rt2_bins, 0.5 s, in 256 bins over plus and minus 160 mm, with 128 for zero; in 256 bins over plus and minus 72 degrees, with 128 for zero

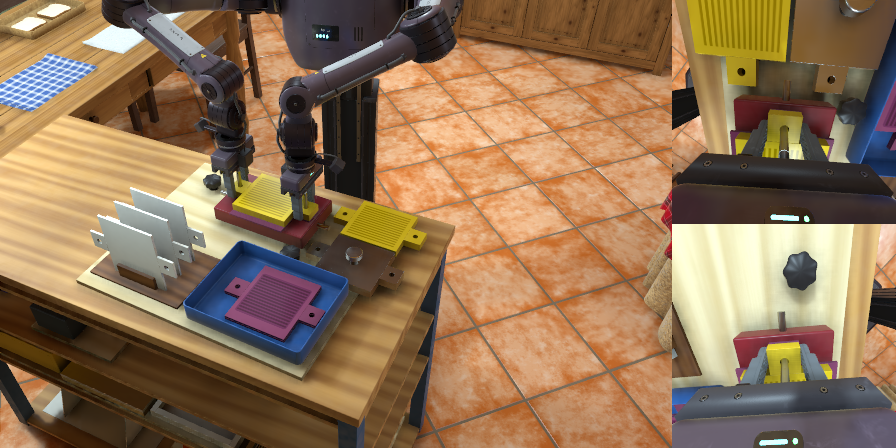R 388 -224 76, 0 0 -100, -94 35 0, 44. L 452 -53 76, 0 0 -100, 94 -35 0, 44. Base. Camera 1584 166 1052, -74 -10 -67, -11 99 -2

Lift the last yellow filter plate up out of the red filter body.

0 129 128 142 128 128 128 180 128 128 142 128 128 128 179 128 128 128
